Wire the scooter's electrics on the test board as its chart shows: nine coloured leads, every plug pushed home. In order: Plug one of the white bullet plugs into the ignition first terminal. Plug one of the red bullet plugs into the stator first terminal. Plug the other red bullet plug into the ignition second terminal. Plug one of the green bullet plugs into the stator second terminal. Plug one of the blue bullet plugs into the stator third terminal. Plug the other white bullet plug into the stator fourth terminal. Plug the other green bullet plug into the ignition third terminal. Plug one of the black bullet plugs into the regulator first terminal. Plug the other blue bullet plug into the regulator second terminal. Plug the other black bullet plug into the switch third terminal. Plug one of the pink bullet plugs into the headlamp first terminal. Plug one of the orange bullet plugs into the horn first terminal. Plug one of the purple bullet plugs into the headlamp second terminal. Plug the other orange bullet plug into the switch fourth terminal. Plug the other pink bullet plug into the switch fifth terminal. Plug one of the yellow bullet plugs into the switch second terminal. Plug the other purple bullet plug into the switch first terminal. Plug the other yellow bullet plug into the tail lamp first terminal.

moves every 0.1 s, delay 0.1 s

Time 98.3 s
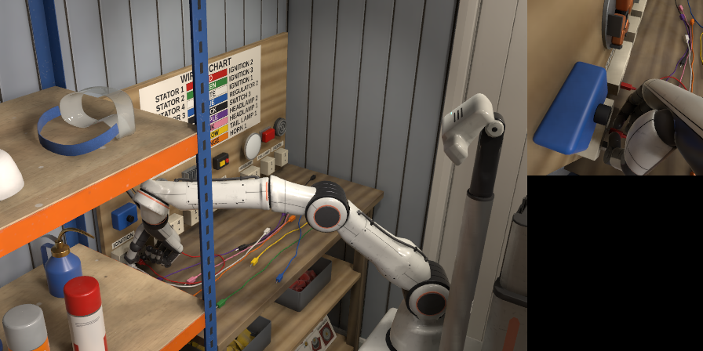C527 R419742595445584494554540574000t524553654i526583656m509562604r486557592l470556583e544680568

Rt502513493m500500495r500500496l501501496
Rt502515492i501484491r500500496
Rt502517491i502482490m500500496r500501496l500501497
Rt502516491i502483491m500500496r499501496l500501497
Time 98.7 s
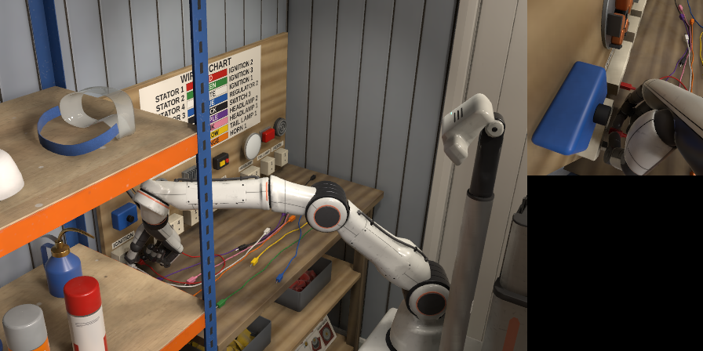C527 R419743595445584494554540574000t524554654i526584657m509561597r486557587l470557578e544680568

Rt502512493i502487493m500500496r499501496l500501497
Rt502508496i502491496m500500496r499501496l500501497
Rm500501496r500501496l500501497
R500499501r500501497
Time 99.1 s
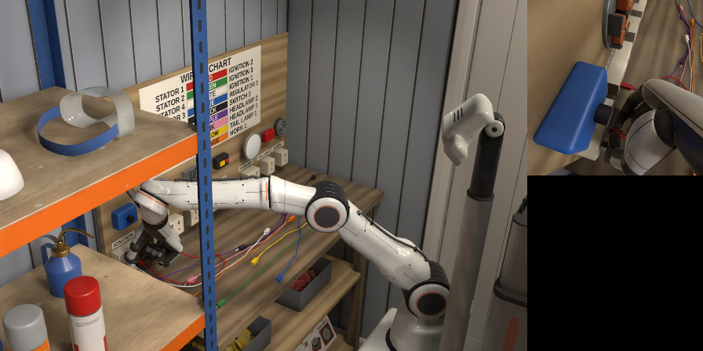C527 R419742595445584494554540574000t524553655i525583656m509561592r486558582l470558574e544680568

R498499502
R496499504t502509495i502490495m500502499r499502499
R494499505t502511494i502488494
R493499506t503513493i502486493r500502499
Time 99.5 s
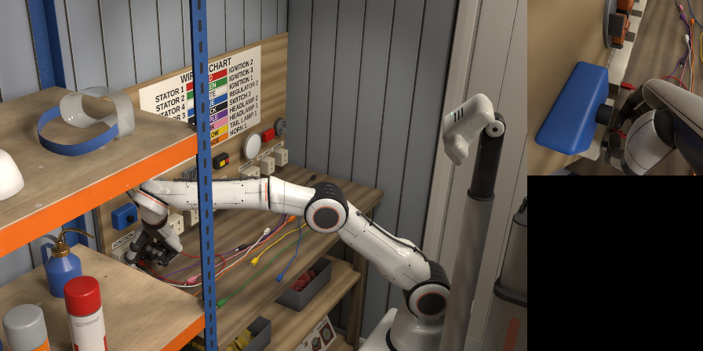C527 R419743596446584494554540574000t523554654i526583657m509563589r486559580l469559572e543681569

R493499506500500501500t504515492i503484491
Rt505517491i504482490
Rt505519490i504481489
hold
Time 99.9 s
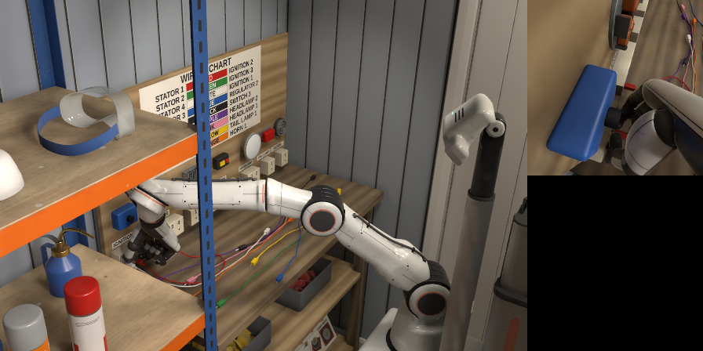C527 R417743597445584494554541574000t523554654i526583656m509564589r486561579l469559572e541684569

hold
R497499503t504518490
R499499502
hold
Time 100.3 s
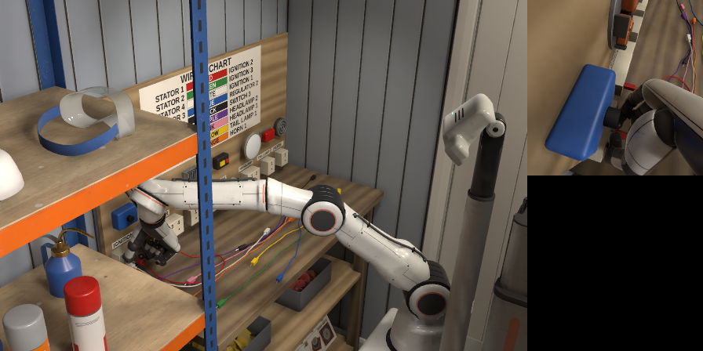C527 R417743597445583494554541574000t523554654i526583656m509564589r486561579l469559572e541683569

hold
R500498501t503514493i502485492
R501499501t501505498i501495498
R503499499499499501500t500499500i500501500
R505500498498500502500t500498500
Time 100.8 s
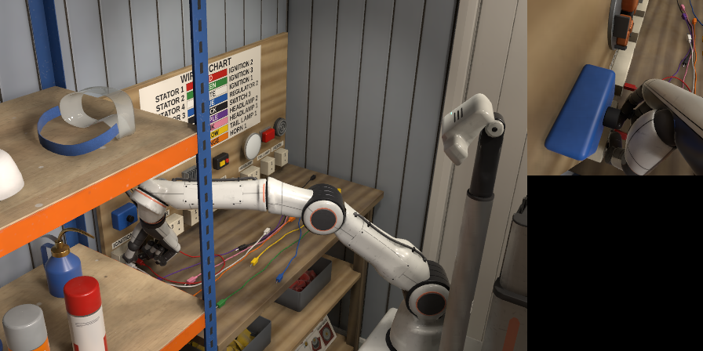C527 R417742597445583494554541574000t523554654i526583656m509564589r486561579l469559572e542682569

R506501497497500502500t500497500i500502500
R506500497497500502500t500497500i500503500
R504500498t500496500i500504500
Ri500504500
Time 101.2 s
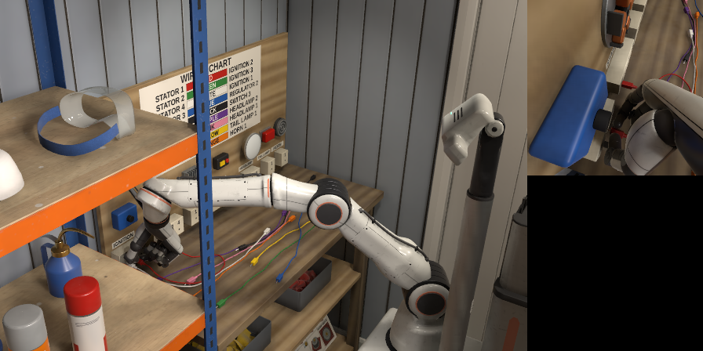C527 R419743595443581491552545572002t523552654i526585656m509564589r486561579l469559572e545678569

Rt500496500i499501500m500499505r500498503l501498503
Rm500498507r500498506l501498505
R502499500t500497501
R504499500t501498501i500499500
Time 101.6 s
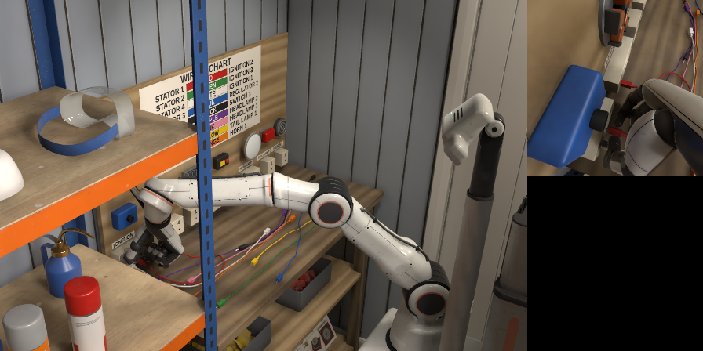C527 R419743595443581491552545572007t523548654i526588656m509563593r486559582l470557575e546678569

R506498499500499500500l500500501
R505498499t500499500
R503498500m500500502r500499502l500499502
Rm500500505r500500503l501498503
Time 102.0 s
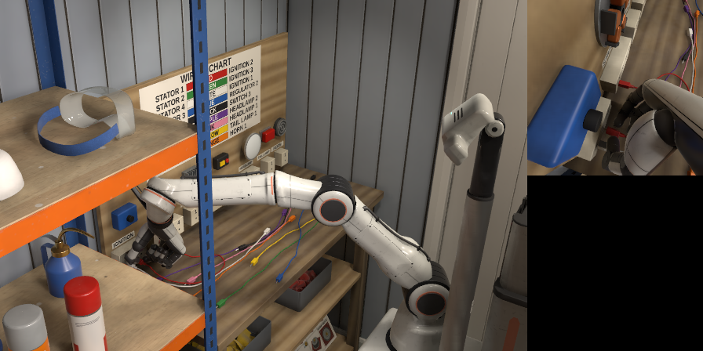C527 R420743595443581490552545573008t524546655i526587656m509562596r486559585l469557577e547676569

Rt501503500i500498500m500500509r500499508l501499507
Rt501505500i500496500
Ri500495500
Rt500504500i500495500
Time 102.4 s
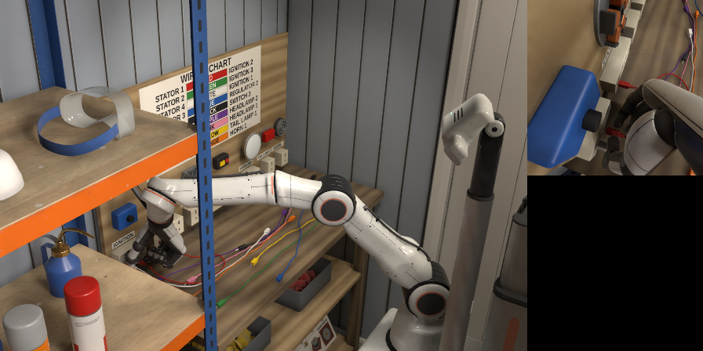C527 R421743595443581490552545573005t525548654i526586656m509562604r486558592l470555583e547676569

Ri500495500
Rt500503500i500501500
Rt500502498i501497498
Rm500500498r500500498l500500498
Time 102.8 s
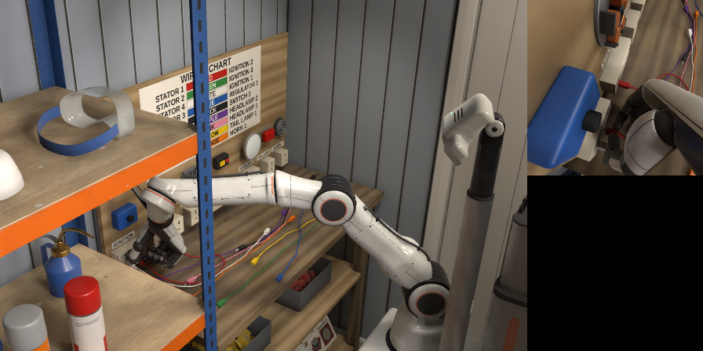C527 R421743595443581490552545573000t525551655i525582657m509562605r486558593l470556584e547676569

Rt500502498i500495498m500500497r500500497
Rt500503499i500495499m500500496r500500496l500500497
Rt501504499m500500496r500501496l501501497
Rt501505498i501495498m500500495r500500496l501501496
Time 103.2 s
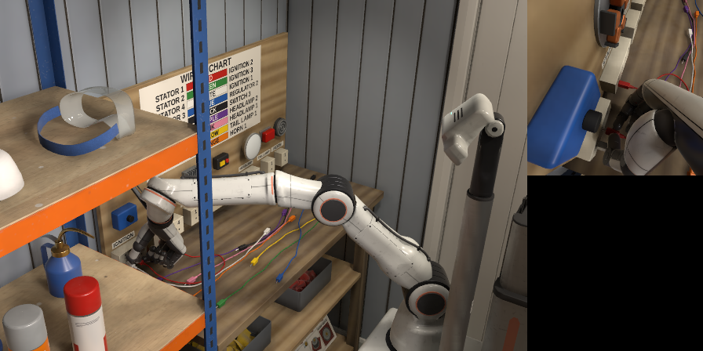C527 R421743595443581490552545573000t525551654i526581656m509562602r486558591l469556582e547676569

Rt501507497i501494497m500500496r499501496
Rt501505498i501495498r500500498
Rt500502499i500498499m500500501r500500501l500500501
Rt500499500i500501500m500500503r500500502l500500502
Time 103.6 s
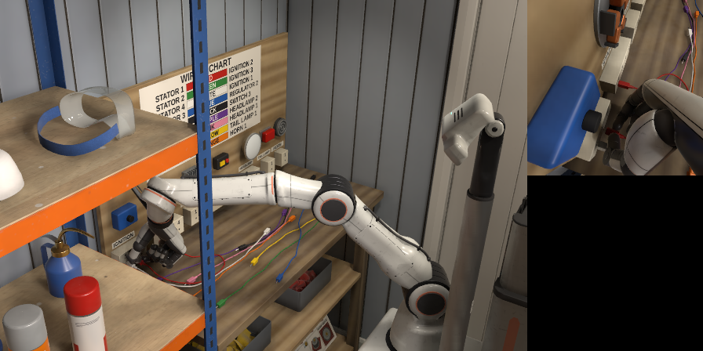C527 R421743595443581490552545573000t525551654i526581656m509562597r486558586l470557578e547676569

Rt500498500r500500502
Rt500497500i500502500
Rt500497500i499503500
Rt500496500i499505500
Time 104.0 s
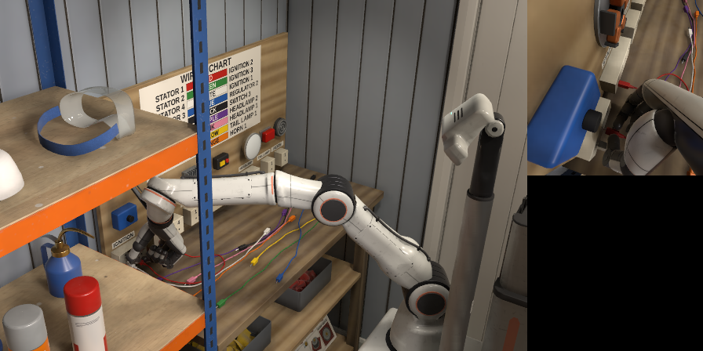C527 R421743595443581490552545573002t525549654i526582656m509562600r486558588l469557580e547676569

hold
Rm500500502r500500502l500499502
Ri500501500m499500503r500500503l500500502
Rm499500503l500500502
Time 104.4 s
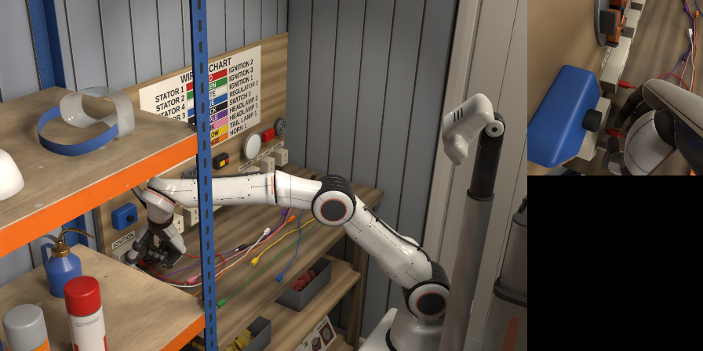C527 R421743595443581490552545573008t525545654i525587656m510562601r486558590l469556581e547676569

R503498499t500501500m499500503r499500503l501500502
R505498498m500500503
R506498497r500499502
R506498497l500499501
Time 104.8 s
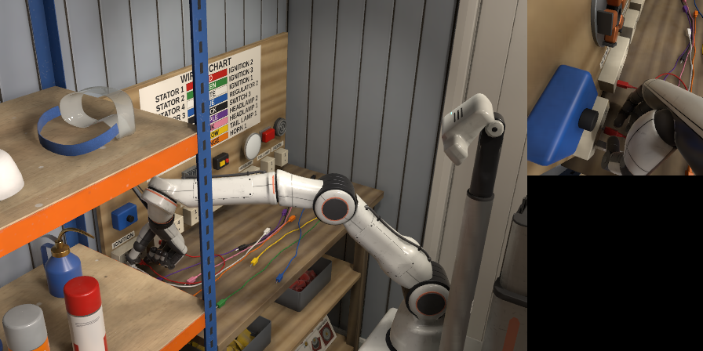C527 R422743594443581490552545573008t525546654i525588657m509562604r486558593l470556584e548676569

R504498498
hold
hold
Rt500505500i501495500
hold
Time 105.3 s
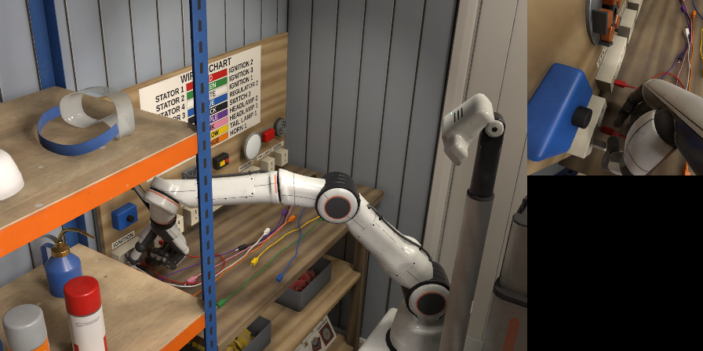C527 R423743593443581490552545573007t525546654i525588657m509562605r486557594l469555585e549674569

Ri500495500
Rt500503500i500495500
Ri500495500
Rt500503500i500498500
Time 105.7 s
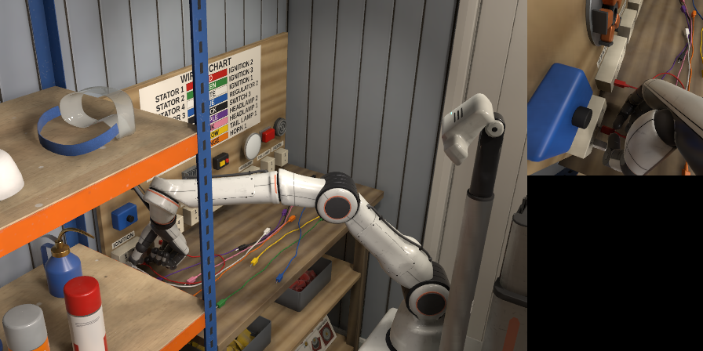C527 R423743593443581490552545573000t525551654i526582657m509562605r486557594l469555585e549674569

Rt500502498i500496497
Rt501510494i502489493m500500496r500501496l501501497
Rt503518490i504482489r500500496l501501496
Rt503520489i504481488m500500495r500500496
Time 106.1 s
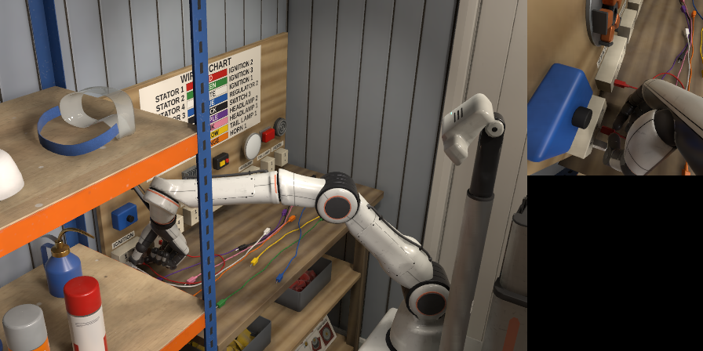C527 R423743593443581490552545573000t524551655i526581656m509562604r486557593l470555584e549674569

Rt503521489i504479488m500500495r500500496l501501496
Rr500500496
Rm500500496r500500496l501501497
Ri504480488m500500496r499501496l500501497
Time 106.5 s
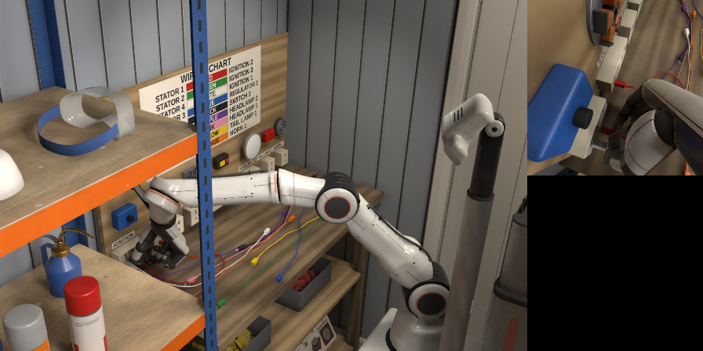C527 R422743593443581490552545573000t524551655i526581657m509562598r486557587l470557579e549674569

hold
Rm500500496r500501496l500501497
R500498501m500500496r500501496l500501497
R499498502
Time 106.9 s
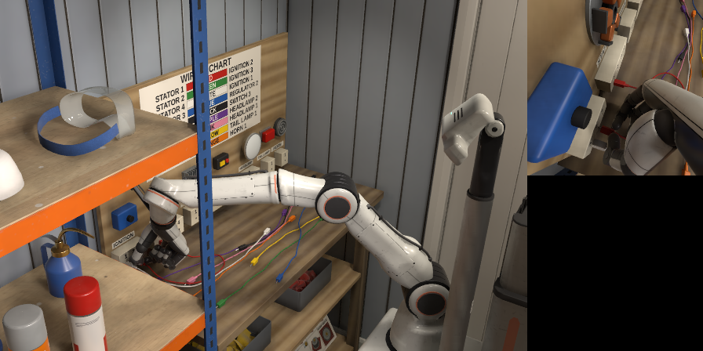C527 R423743593443582490552545572000t525551655i527581657m509562593r486558583l470558575e549674569

R497498504t503521488m500501497r499502498l500501498
R495498505
R493498506
R492499507m500501500r500502499
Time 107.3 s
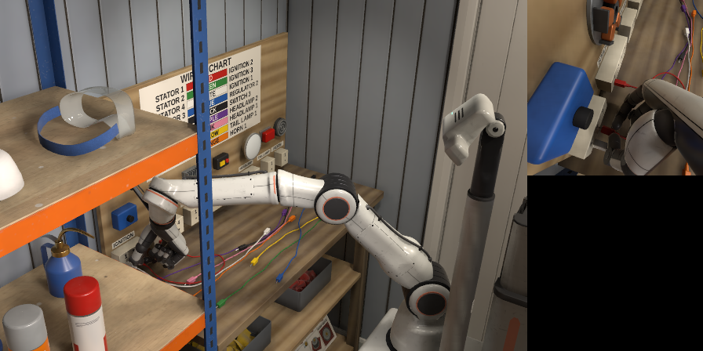C527 R422743593443582490552545572000t523552655i527581657m509563589r486560580l469560572e548675569

R492499507
hold
hold
hold
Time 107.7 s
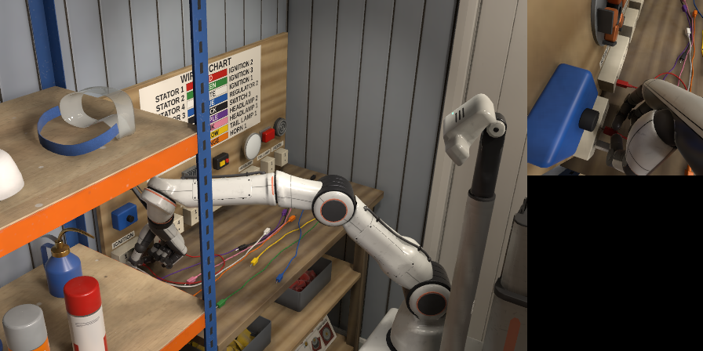C527 R421743594443582490552545572000t520552654i527581657m509564589r486561579l469560572e547677569

R496498504
R498498503
R499498502
R500497501
hold
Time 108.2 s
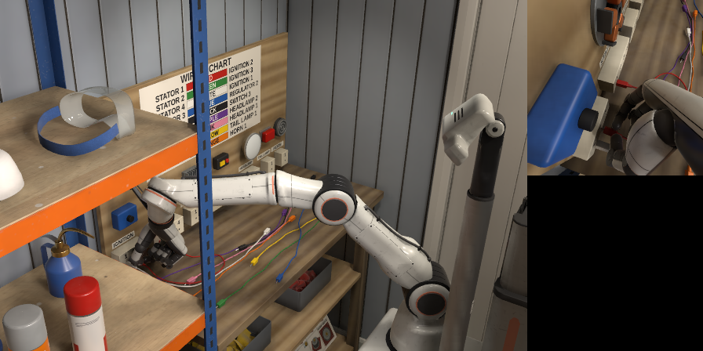C527 R421743594443582490552545572000t520552654i527581657m509564589r486561579l469560572e548676569

R500498502
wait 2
R501498501
R502498500
R503498499
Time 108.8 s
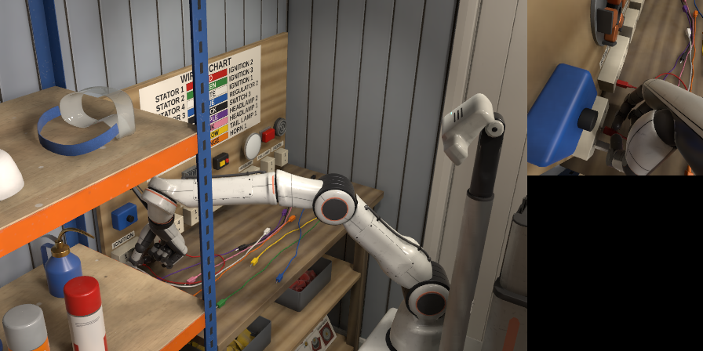C527 R422743594443582490552545573000t520552654i528581658m509564589r486561579l469560572e548676569

R504498499
hold
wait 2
R502496500
R501495500
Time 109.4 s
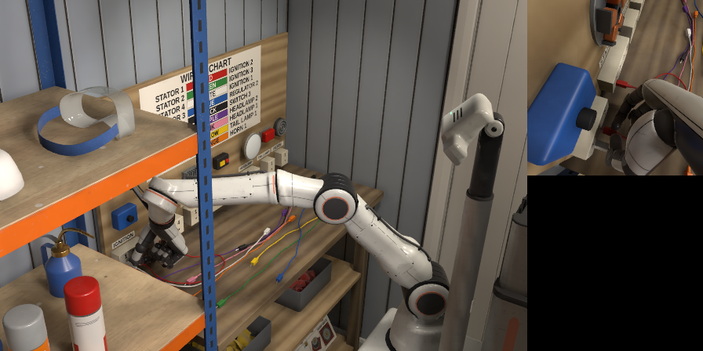C527 R422743594443582490552545573000t521552654i528581658m509564589r486561579l469560572e549675569

hold
hold
Rt505520489i502479486
hold
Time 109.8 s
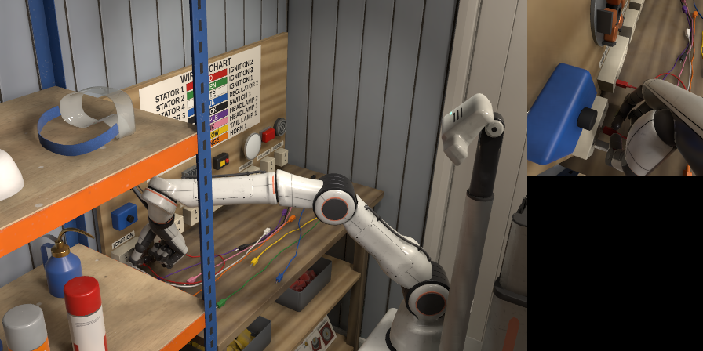C527 R422743594443582490552545573000t521552654i528581658m509564589r486561579l469560572e548676569

hold
R502496500
R503497499
R504498498
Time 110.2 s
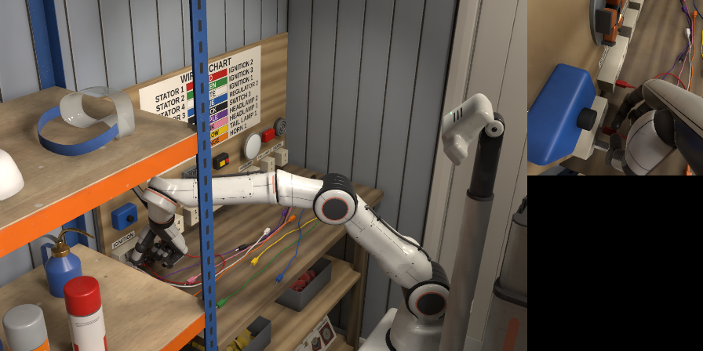C527 R422743594443582490552545572000t521552655i528581658m509564589r486561579l469560572e548675569

R505498498
hold
hold
hold
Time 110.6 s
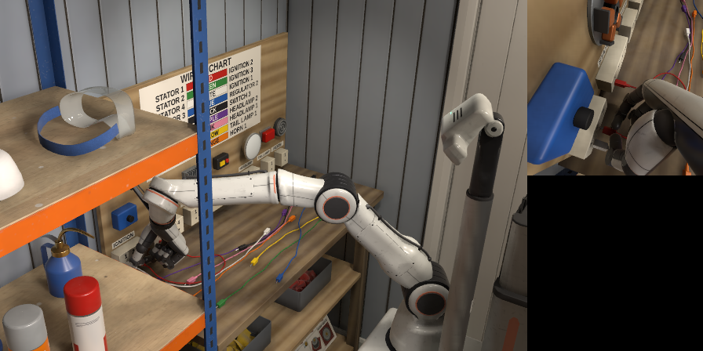C527 R422743593443582490552545572000t521552655i528581658m509564589r486561579l469560572e549675569

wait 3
R502497500
R502496500
hold
hold
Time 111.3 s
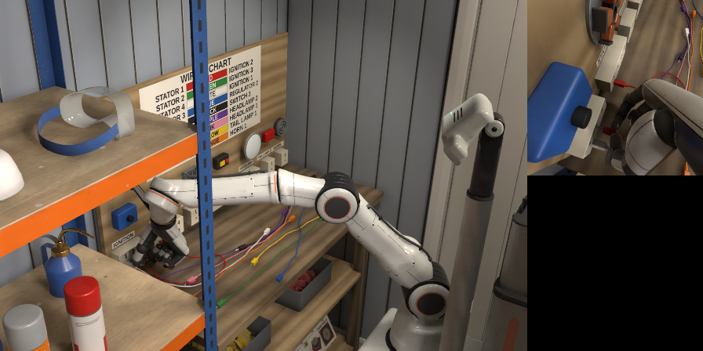C527 R423743593443582490552545572000t521552655i528581658m509564589r486561579l469560572e549674569

R501497501
R500497502
R499497503
R498497503
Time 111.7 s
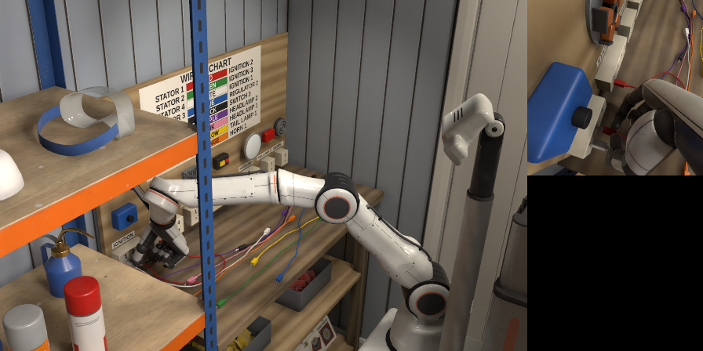C527 R423743593443582490552545572000t521552655i528581658m509564589r486561579l469560572e549675569

hold
hold
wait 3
R499497502
R498497503
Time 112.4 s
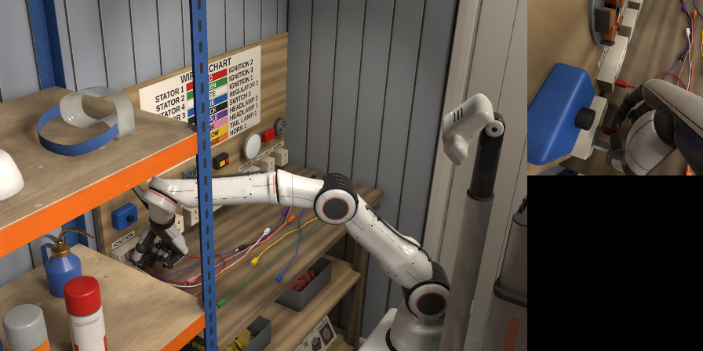C527 R422743594443582490552545572000t521552655i528581658m509564589r486561579l469560572e548675569

R497497504
R496497504
R495497505
R495497505
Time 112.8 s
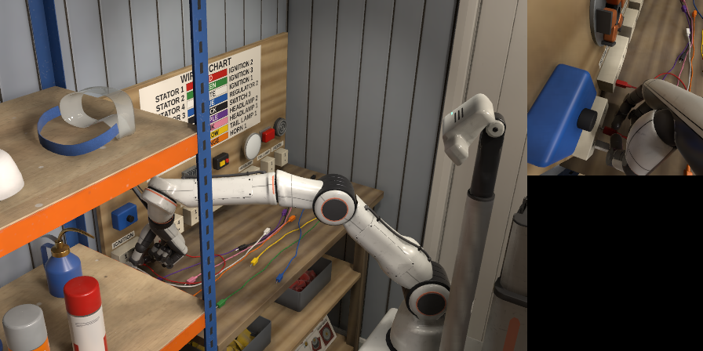C527 R422743594443582490552545572000t520552654i528581658m509564589r486561579l469560572e548676569

R495497505
hold
hold
hold
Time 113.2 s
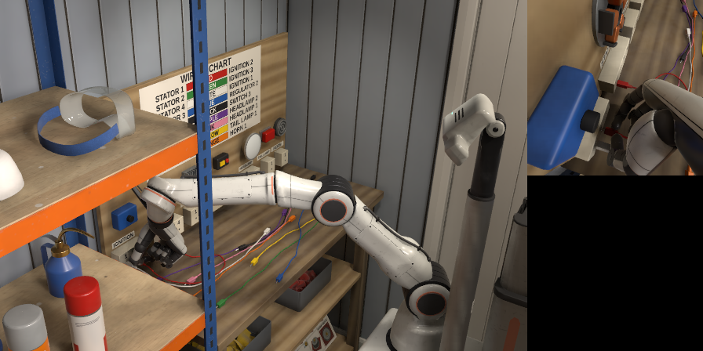C527 R421743594443582490552545572000t519553654i528581658m509564589r486561579l469560572e547677569

R495497504
hold
R494497505
R494497505
hold
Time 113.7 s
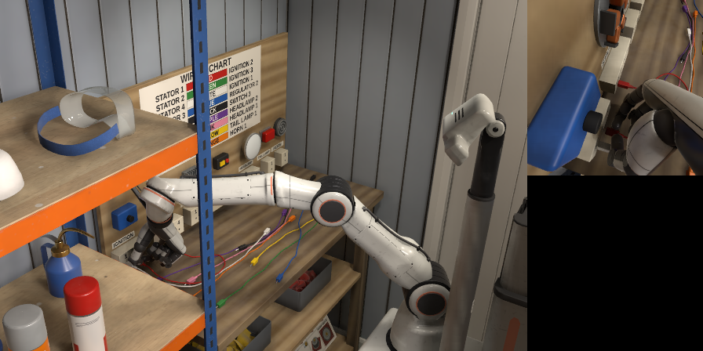C527 R421743595443582490553545572000t518553654i528581658m509564589r486561579l469560572e547677569

hold
R494497504
R494497505
hold
hold
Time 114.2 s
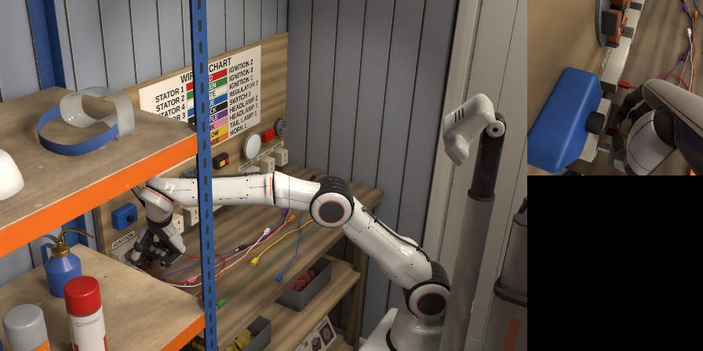C527 R420743595443582490553546572000t517553654i528582658m509564589r486561579l469560572e546678570

R494497505
R493497505
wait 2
R495498505
R495498506
hold
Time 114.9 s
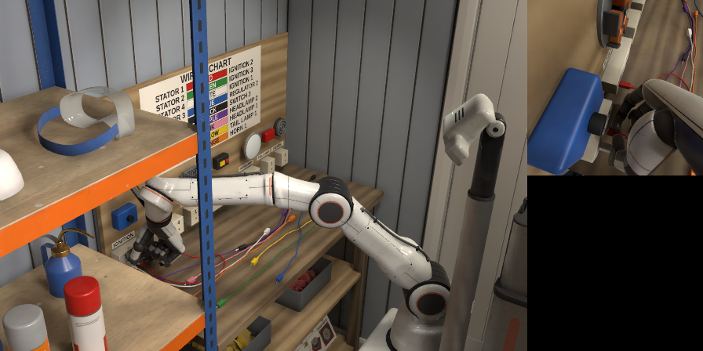C527 R420743595443582490553546572000t517553654i528581658m509564589r486561579l469560572e546678570

hold
hold
R498498503
R499498502
R501498500
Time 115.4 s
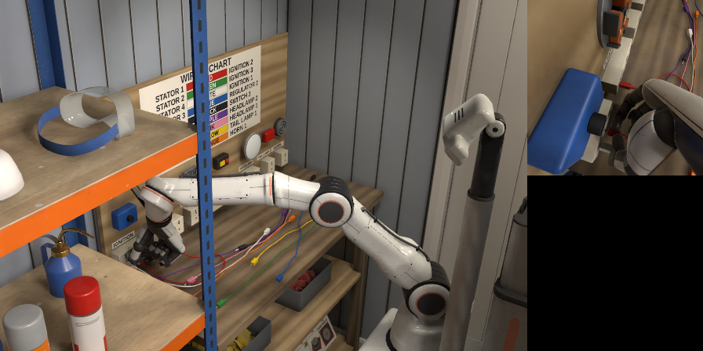C527 R420743595443582490552546572000t517553654i528581658m509564589r486561579l469560572e546678570

R503498499
hold
R502498499
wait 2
Rt505510496i500489494
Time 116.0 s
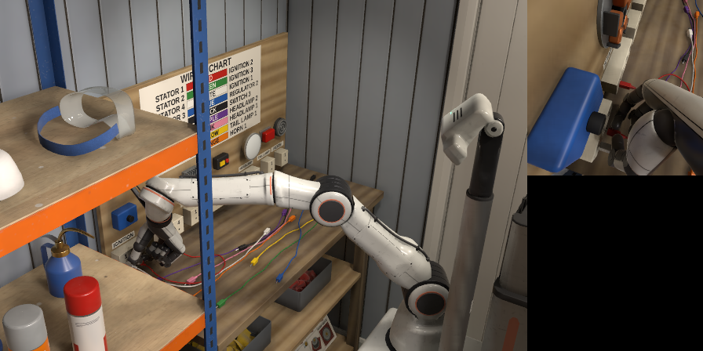C527 R420743595443582490552545572000t518553654i529581658m509564589r486561579l469560572e546677570

Rt499500500i500499500
Rt500499500i500501500
Rt500498500i501502500
R502499499t500497500i500503500
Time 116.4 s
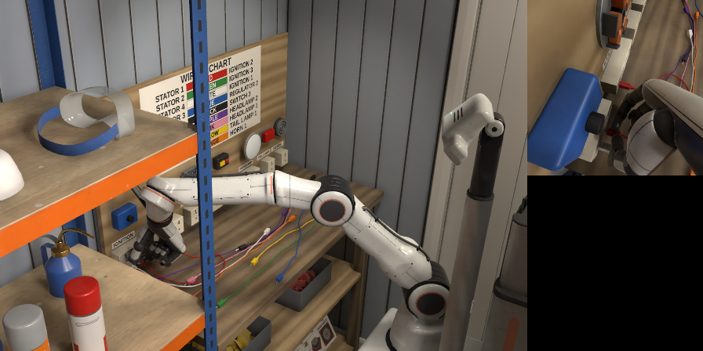C527 R420742595443581490552545573000t518552654i528582658m509564589r486561579l469560572e547677569

Rt500496500i500503500
Rt502495500i498506499m500499506r500498505l501498504
Rt505496500i498504498m500499508l500498504
Rt505497500i497502499m500499508r500497510l501497508
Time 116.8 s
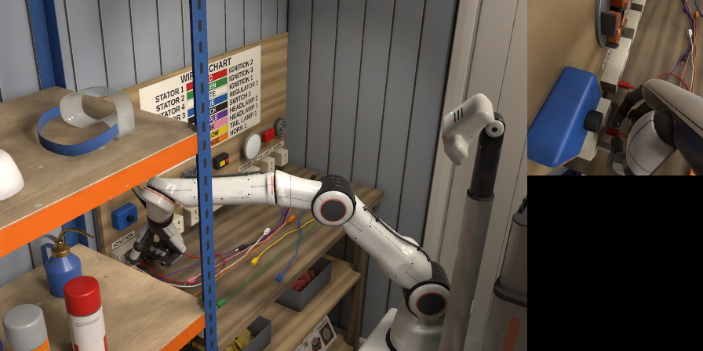C527 R420742595443581490552545573006t519548654i528587658m509563592r486560582l469558574e547676569

Rt504499500m500500508l500499505
R502499500m500499508r500500505l500500505
R504499498r500500503l500500502
R505498497m500500503r500500503l501500502
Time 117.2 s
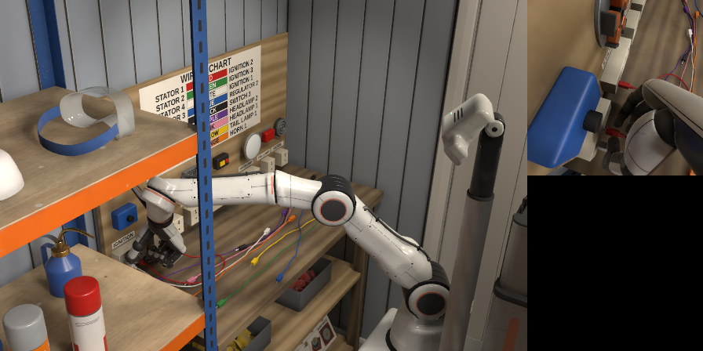C527 R421743595443581490552545573008t523546654i525588657m509562603r486558590l469557581e547676569

R506498496t501500500l501500502
R506499497m500500501r500499502l501500502
R505498497l500499502
R504498498
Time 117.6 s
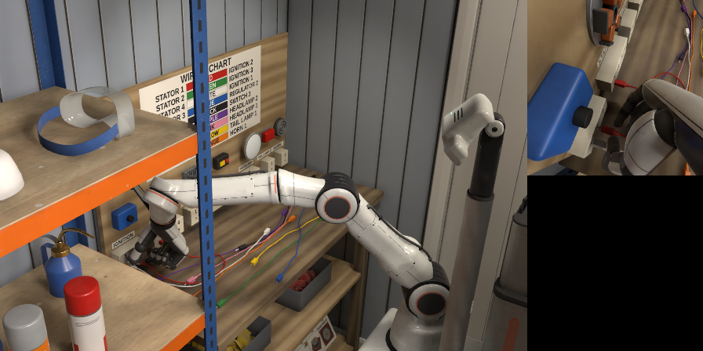C527 R423742593443581490552545573008t524546654i525588657m509562605r486557593l470557583e549674569

Rl500499501
R502499500
hold
Rt500505501i500494500
R501499500
Rt500504500
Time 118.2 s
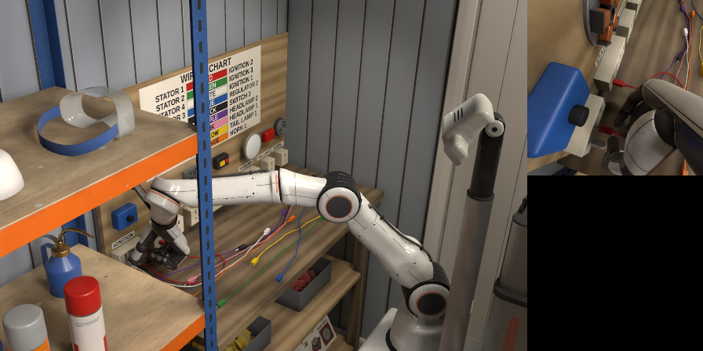C527 R423742593443581490552545573007t524547654i525587657m509562605r486557593l469555585e550674568

Rt500503500i501494500
Ri501494500
Rt500503500i500499499
Rt500504500i500501499
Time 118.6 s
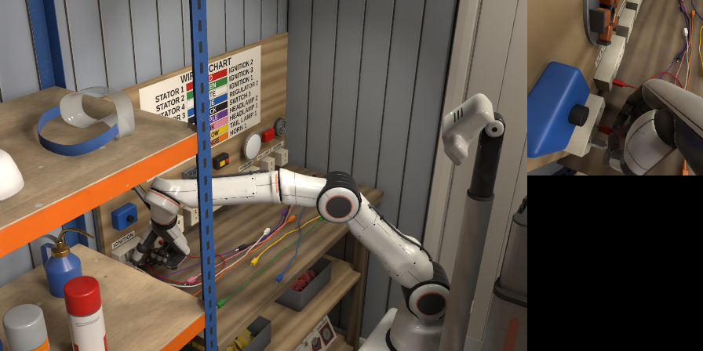C527 R423742593443581490552545573000t524552655i526581658m509562605r486557593l469555585e550674568

Rt501502498i501495497
Rt501509495i502486494m500500496r500501497l501501497
Rt502516491i504479489m500499495r500500496l501501496
Rt503519490i505478487r500500496
